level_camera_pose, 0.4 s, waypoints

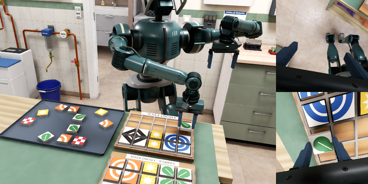R 229 579 824, -1 100 -1, -98 -1 21, 47. L 428 396 1078, 0 100 0, -100 0 -5, 110. Base. Camera 640, 1 46 89, 100 -3 0
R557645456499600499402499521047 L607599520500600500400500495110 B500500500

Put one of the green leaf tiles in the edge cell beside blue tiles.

R557648456499600499402499521038
